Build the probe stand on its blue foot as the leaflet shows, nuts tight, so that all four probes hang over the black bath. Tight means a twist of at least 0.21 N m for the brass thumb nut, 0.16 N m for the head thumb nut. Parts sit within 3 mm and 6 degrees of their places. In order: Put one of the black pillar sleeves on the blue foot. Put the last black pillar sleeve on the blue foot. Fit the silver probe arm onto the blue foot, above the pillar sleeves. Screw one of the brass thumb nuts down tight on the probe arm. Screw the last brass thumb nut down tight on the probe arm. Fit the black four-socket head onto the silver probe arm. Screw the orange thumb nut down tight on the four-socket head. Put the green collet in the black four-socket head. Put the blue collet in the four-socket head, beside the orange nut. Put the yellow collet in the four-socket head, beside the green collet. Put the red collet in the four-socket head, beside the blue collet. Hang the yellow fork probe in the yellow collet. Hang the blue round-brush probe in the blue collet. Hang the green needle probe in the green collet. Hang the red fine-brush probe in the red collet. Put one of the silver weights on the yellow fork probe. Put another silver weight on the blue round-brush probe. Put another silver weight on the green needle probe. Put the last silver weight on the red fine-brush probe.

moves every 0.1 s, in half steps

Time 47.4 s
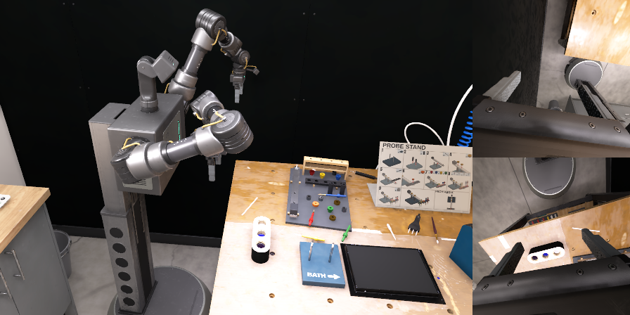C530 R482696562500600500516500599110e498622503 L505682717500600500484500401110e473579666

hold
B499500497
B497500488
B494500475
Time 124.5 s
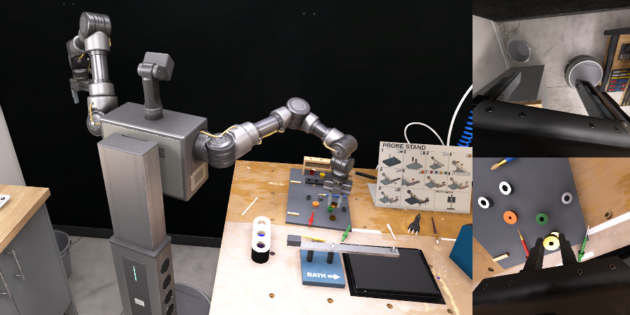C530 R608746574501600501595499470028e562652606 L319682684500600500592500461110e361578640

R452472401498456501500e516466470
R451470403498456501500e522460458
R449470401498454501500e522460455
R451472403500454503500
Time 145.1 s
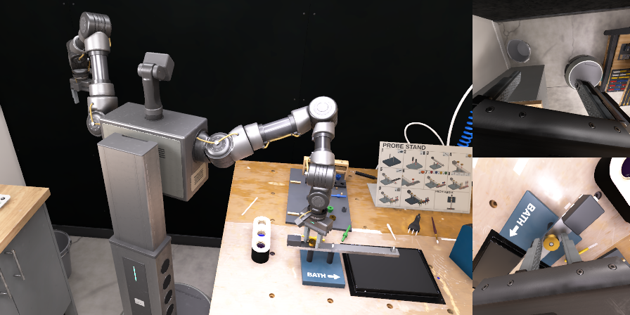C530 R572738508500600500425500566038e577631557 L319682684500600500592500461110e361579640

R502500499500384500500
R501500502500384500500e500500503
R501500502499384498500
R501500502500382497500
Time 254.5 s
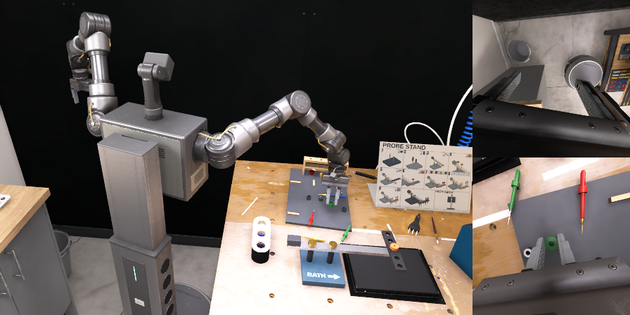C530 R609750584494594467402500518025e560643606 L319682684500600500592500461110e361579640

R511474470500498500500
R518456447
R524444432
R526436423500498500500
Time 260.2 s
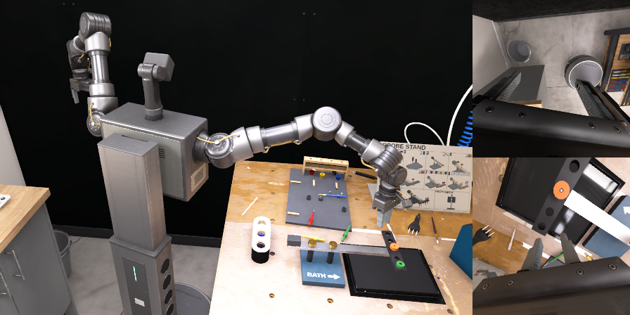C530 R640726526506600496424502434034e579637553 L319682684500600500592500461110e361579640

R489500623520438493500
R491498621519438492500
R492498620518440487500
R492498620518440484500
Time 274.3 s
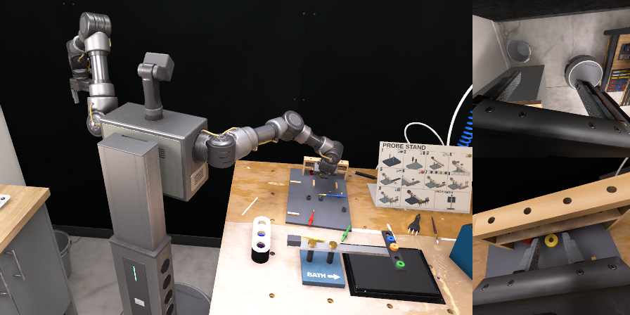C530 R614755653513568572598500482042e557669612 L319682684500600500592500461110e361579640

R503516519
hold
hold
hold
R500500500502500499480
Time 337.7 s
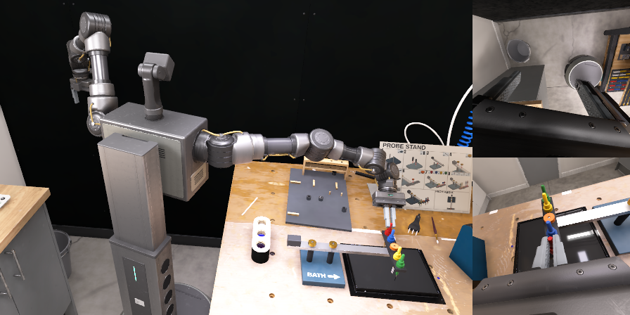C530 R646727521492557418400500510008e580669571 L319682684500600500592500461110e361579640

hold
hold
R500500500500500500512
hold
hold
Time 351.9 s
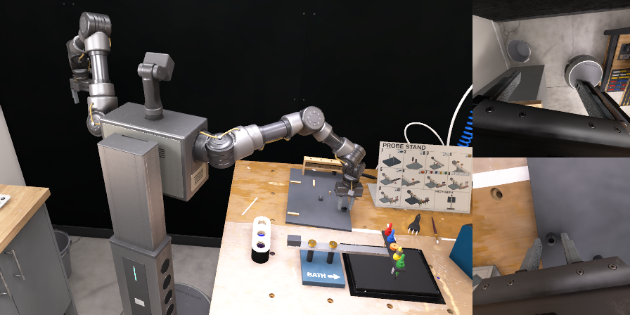C530 R625759587500600500400500501037e572653590 L319682684500600500592500461110e361579640

R498512501
R500504500
hold
R499500498500500500480
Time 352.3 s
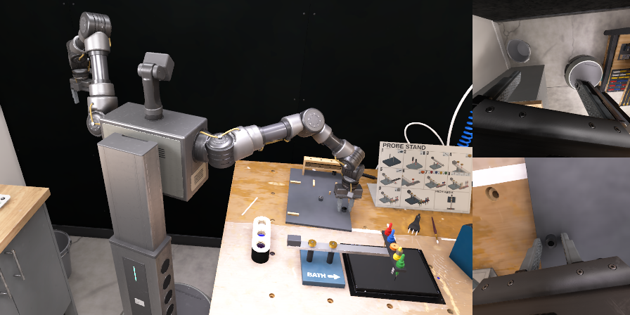C530 R625761587500600500400500501037e572655590 L319682684500600500592500461110e361579640

hold
hold
hold
R500496500
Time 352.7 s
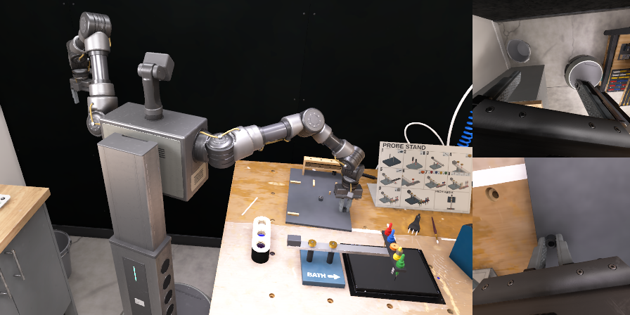C530 R625761587500600500400500501019e572655590 L319682684500600500592500461110e361579640

R500484500
R500470500
R500464500
R500466500
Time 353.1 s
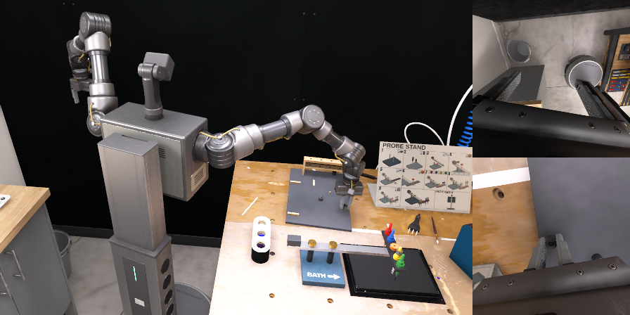C530 R625756587500600500400500501019e572651590 L319682684500600500592500461110e361579640

R500480500
hold
R500500500
hold
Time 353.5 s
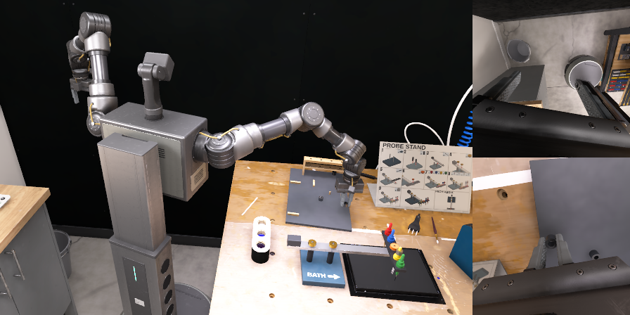C530 R625754587500600500400500501019e571649590 L319682684500600500592500461110e361579640

R500498497
R504490486500498500500
R510482468
R516470444500498500500
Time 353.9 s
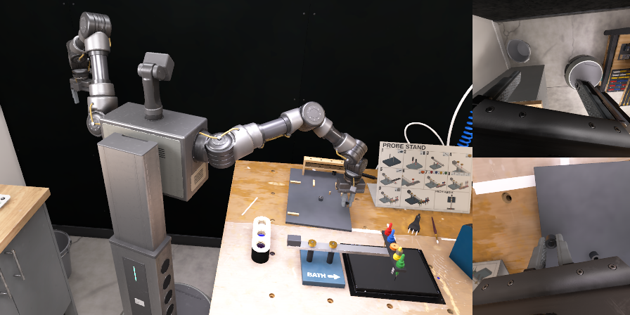C530 R626752584500600500400500500019e572648589 L319682684500600500592500461110e361579640

R520460425500498500500
R525452413500498500500
R526450407500498500500
R526450407500496500500
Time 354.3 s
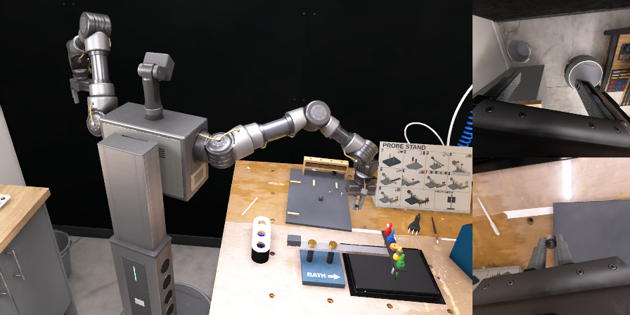C530 R631742567500600500400500498019e575642578 L319682684500600500592500461110e361579640

R526450407
R527448406500496500500
R527448403
R526450404500498500500
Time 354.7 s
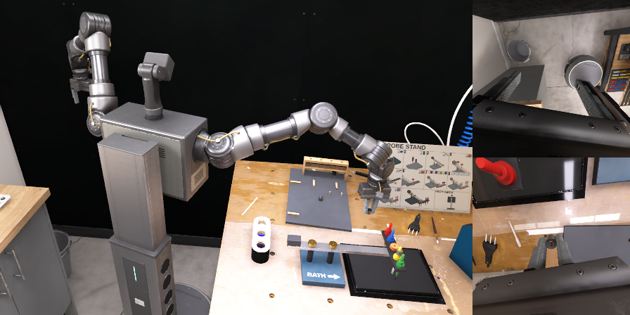C530 R636732547500600501400500496019e578638563 L319682684500600500592500461110e361579640

R527450406500498500500
R527450406500496500500
R527450406
R525452413500498500500
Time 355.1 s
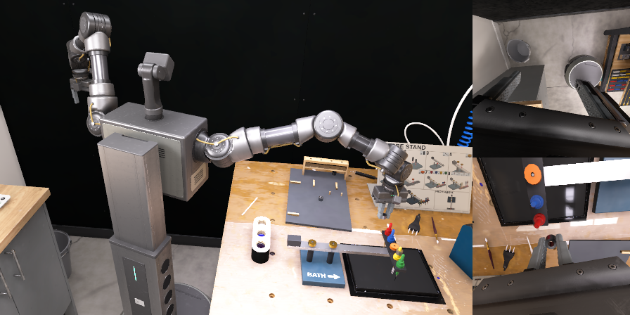C530 R642721527500600501400500493019e579637542 L319682684500600500592500461110e361579640

R522460421499498498500e496524406
R516484444499498498500e498530436
R509506471
R506508492
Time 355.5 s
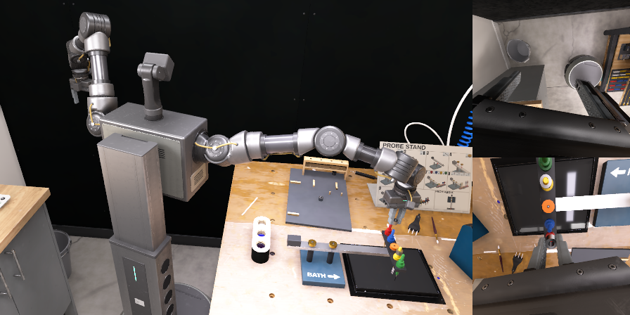C530 R645717515500600501400500492019e579642528 L319682683500600500592500461110e361579640

R503502500
hold
hold
R499506493
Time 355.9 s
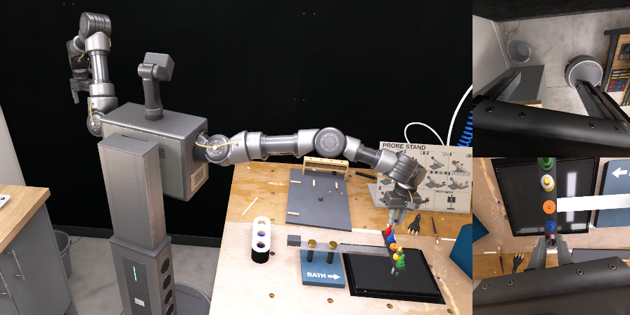C530 R645717515500600500400500492019e579642528 L319682684500600500592500461110e361579640

R500516487
R501520492
R500518497
R500518500
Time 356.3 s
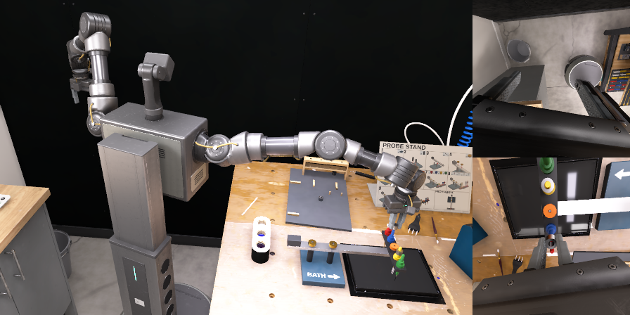C530 R646721513500600500400500492019e579645527 L319682683500600500592500461110e361579640

R498520501
R498524501
R500526500
R502528499
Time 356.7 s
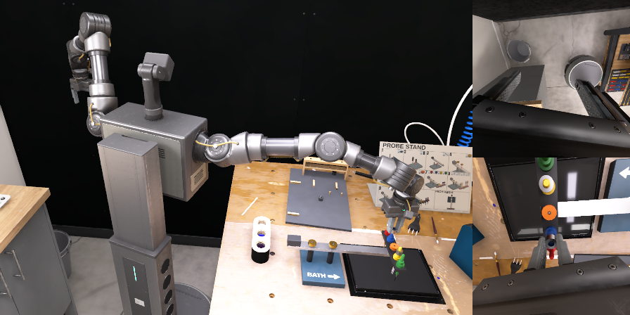C530 R645726513500600500400500492019e580647528 L319682684500600500592500461110e361579640

R502526499
R500516500
hold
hold
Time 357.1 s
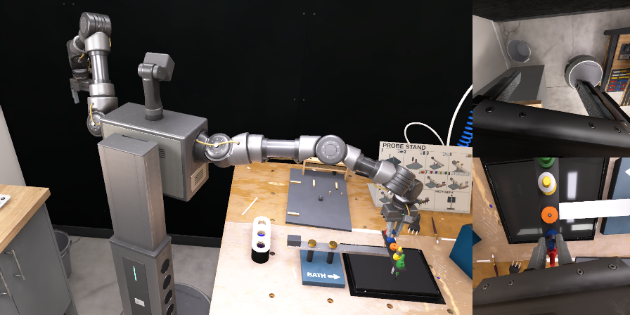C530 R646730513500600500400500492019e580649528 L319682684500600500592500461110e361579640

hold
hold
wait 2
R500500503
R500500503
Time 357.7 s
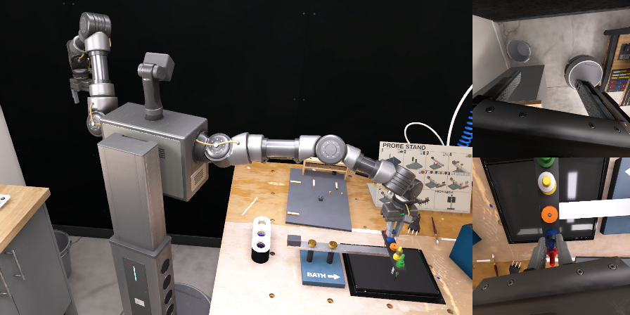C530 R646730513500600500400500492019e580649528 L319682684500600500592500461110e361579640

hold
hold
R499500498500500500513
hold
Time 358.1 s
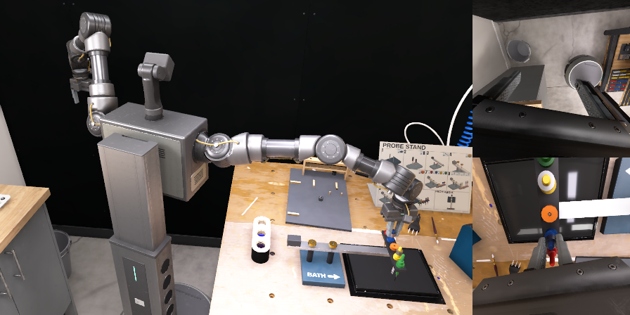C530 R646730513500600500400500492019e580649528 L319682684500600500592500461110e361579640

R500500500
hold
R500496500
R500482500
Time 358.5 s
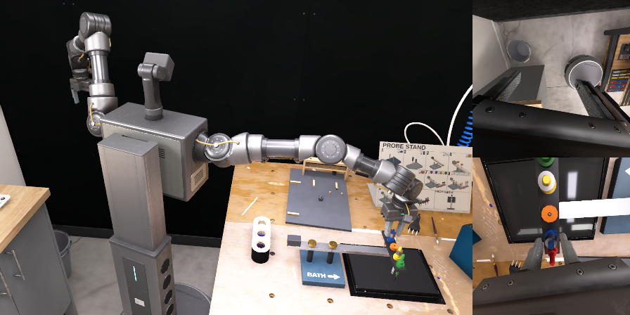C530 R646729513500600500400500492032e580649528 L319682684500600500592500461110e361579640

R500466503
R490456519497502500500
R480454538496502501500
R471462567493502501500
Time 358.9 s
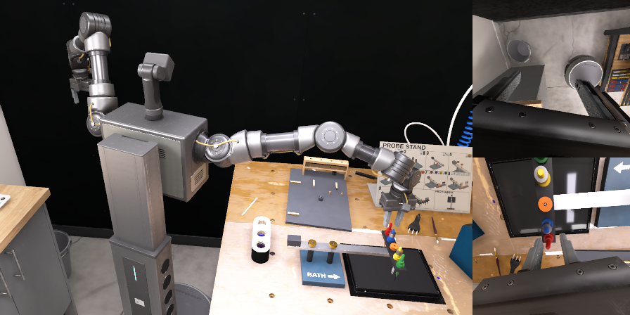C530 R643721518500600498400500493032e579641534 L319682683500600500592500461110e361579640

R462474588490502501500
R456482599490502501500
R456484599490502501505e475470637
R454486597490502501500
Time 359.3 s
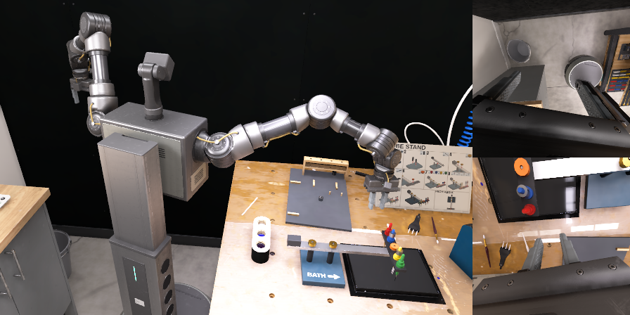C530 R634717539501600491400500495037e576631562 L319682684500600500592500461110e361579640

R456490596490502501500
R454494597490502501500
R456496599490502501500
R456498599490502501500
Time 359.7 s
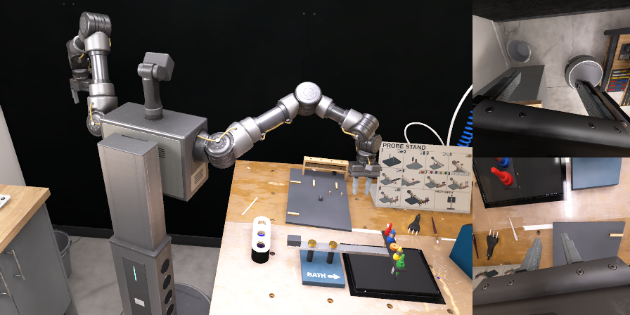C530 R625716559501599483400500496037e567628587 L319682684500600500592500461110e361579640

R456500599490502501500
R456506596490502501500
R457518595490504501500
R461536589490504501500
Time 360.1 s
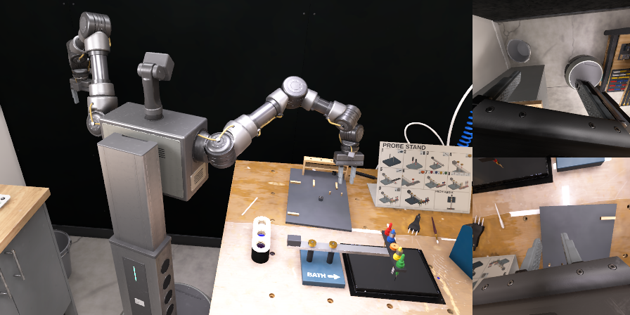C530 R617717577500597477400500498037e556629604 L319682684500600500592500461110e361579640

R464552584493502501500
R467566576493500501500
R471574570494500500500
R469578569494502500500
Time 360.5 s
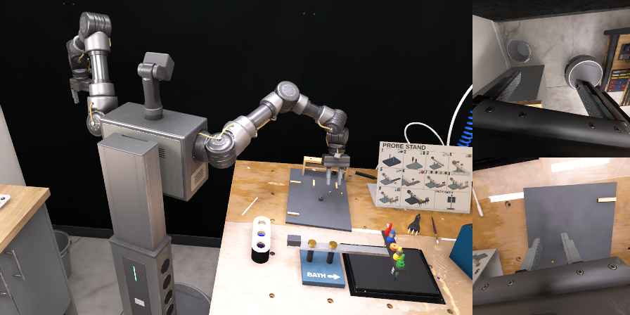C530 R609733596500596471400500499037e550638614 L319682684500600500592500461110e361579640

R469576569494502500500
R471572564493502498500
R474566556494500500500
R483554533497500500500
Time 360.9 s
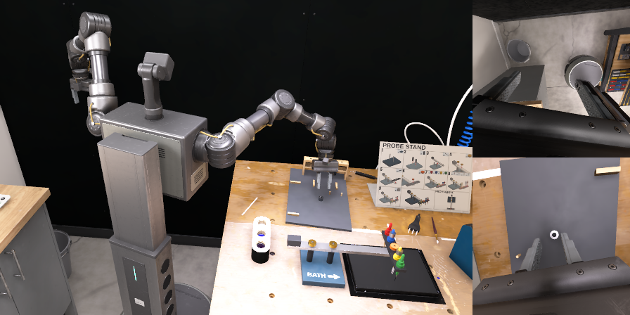C530 R603747609500594466400500500037e547649620 L319682684500600500592500461110e361579640

R494540505
R498522494
hold
hold
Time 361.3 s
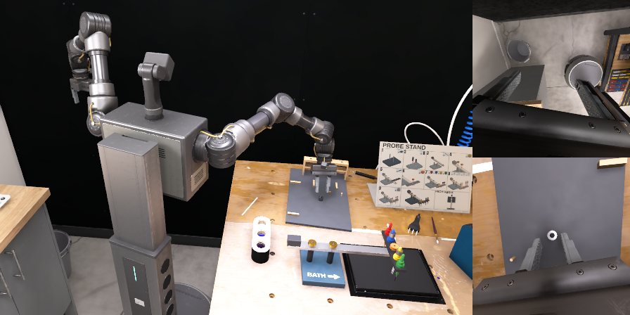C530 R603751608500594466400500501037e547653621 L319682683500600500592500461110e361579640

hold
hold
hold
R500512494
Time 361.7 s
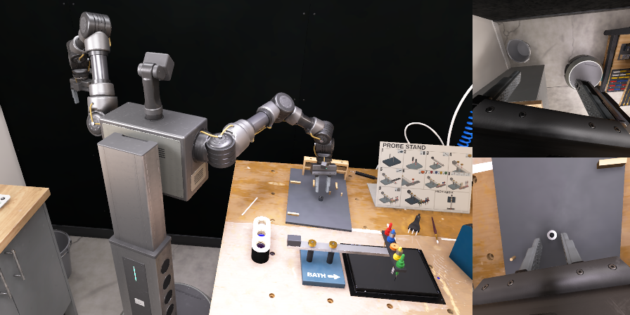C530 R603751608500594466400500501037e547653621 L319682684500600500592500461110e361579640

R499524490498500501500
R500532487
R500532487
R501528489
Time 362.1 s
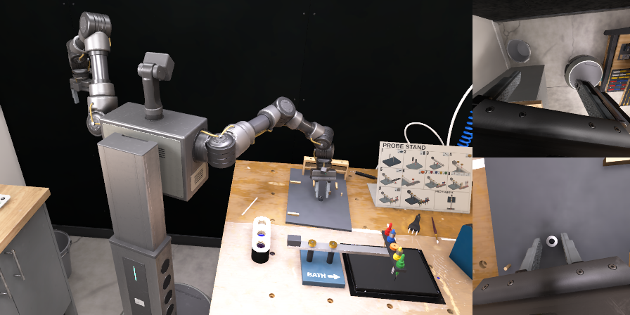C530 R603758605499594466400499501037e548657620 L319682684500600500592500461110e361579640

R501522492
R500512494
hold
hold
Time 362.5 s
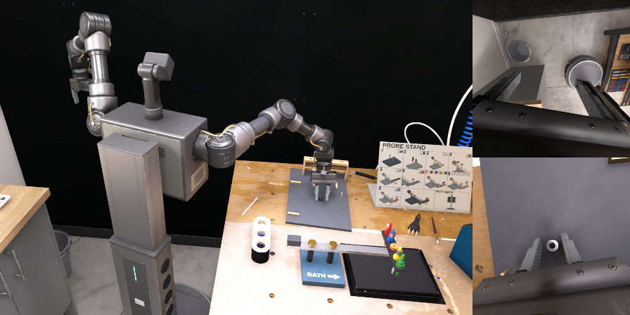C530 R603760605499594466400500501037e549659620 L319682684500600500592500461110e361579640

R498500501500500500480
hold
R500500500
hold
